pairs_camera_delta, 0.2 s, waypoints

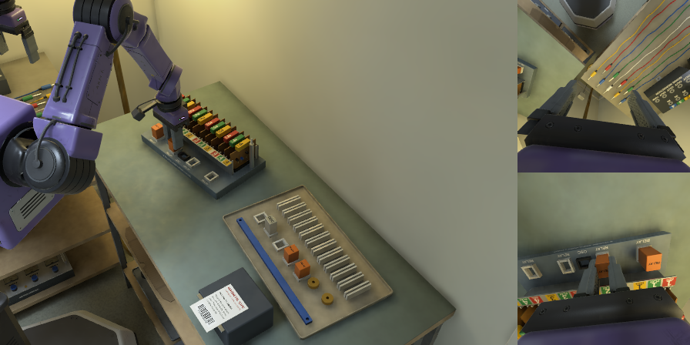R -230 -85 1469, 0 72 69, -70 -50 51, 21. L -632 -314 1411, 0 72 69, -92 -28 29, 94. Base. Camera 1018, 0 -72 -69

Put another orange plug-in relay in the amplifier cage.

R: position x=+0 y=-2 z=-2 rotation rx=-0.1 ry=-0.1 rz=+0.1 grip=-12 | L: position x=+2 y=-1 z=+2 rotation rx=-0.1 ry=-0.1 rz=+0.1 | base forward=+0 left=+0 turn_left=+0.0
